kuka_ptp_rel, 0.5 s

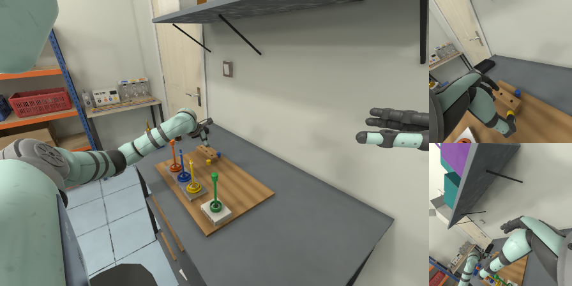R joints 39 69 2 121 -81 50 -116, 424 -161 452, -15 99 -5, 99 15 -6, 81, tips 13 -10 103, 18 89 104, 3 90 105. L joints 35 49 -8 96 55 -103 119, 590 409 141, 39 -23 -89, -47 -88 2, 39, tips 13 -4 97, 13 -75 97, 6 -37 62. Torso joints 275. Base. Camera 147 -207 548, 54 69 -48, 78 -63 -3

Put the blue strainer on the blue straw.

R: PTP_REL {A1 -0.13, A2 0.09, A3 0.19, A4 0.21, A5 0.00, A6 -0.05, A7 0.16}
L: PTP_REL {A1 14.50, A2 -6.11, A3 -7.03, A4 -29.88, A5 -10.57, A6 5.70, A7 -1.16}
L: GRIP(39.3)
